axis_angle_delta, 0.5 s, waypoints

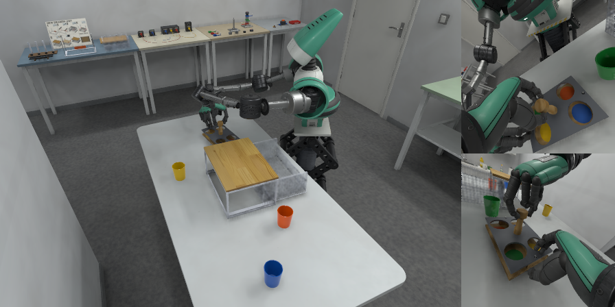R 541 57 48, -29 32 -90, 19 94 28, 40, tips 15 19 124, 24 74 125, 6 73 125, -10 41 66, -22 39 59. L 473 140 114, 1 1 -100, 75 66 1, 29, tips 14 -23 124, 24 -68 126, 6 -65 125, -10 -42 56, -22 -42 51. Base. Camera 157 1519 930, 15 -79 -59, -98 -17 -2

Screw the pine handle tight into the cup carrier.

right position: -0.1 -0.3 -0.7; rotation: -0.88 0.43 -0.19 0.9; gripper: 3.6; thumb: 0.0 0.0 0.0; index: 0.0 0.1 0.1; middle: -0.1 -0.6 0.0; ring: 0.0 0.0 0.0; little: 0.1 0.0 -0.1
left position: -0.1 0.0 0.0; rotation: -0.01 0.00 1.00 61.0; gripper: 4.7; thumb: 0.1 0.7 0.0; index: -0.1 -0.9 0.0; middle: 0.0 -1.3 0.0; ring: 0.0 0.1 0.6; little: 0.1 0.3 0.6
base: 0.0 0.0 0.0
